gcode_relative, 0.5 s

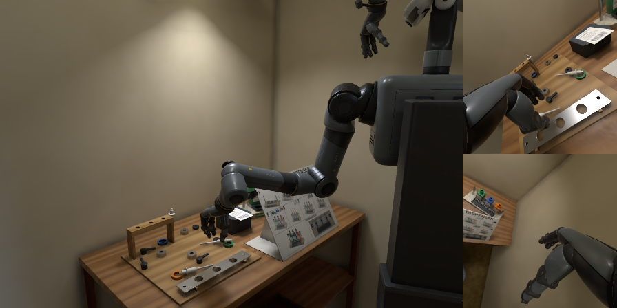R 387 116 761, -7 -39 -92, 89 39 -23, 96, tips 17 -13 122, 29 106 123, 6 107 125, -18 107 121. L -44 603 147, 2 0 -100, -49 -87 -1, 36, tips 16 -21 123, 26 -73 125, 6 -73 125, -13 -40 66. Base. Camera -967 267 653, 93 29 -23, 29 -96 -1

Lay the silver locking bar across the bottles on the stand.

T2 G91 G1 X1.4 Y-0.8 Z-67.0 A0.0 B0.0 C0.0 S61.1
T2 M100 (thumb) -0.1 10.4 0.0
T2 M100 (index) 1.3 -10.6 0.1
T2 M100 (middle) 0.0 -10.7 0.0
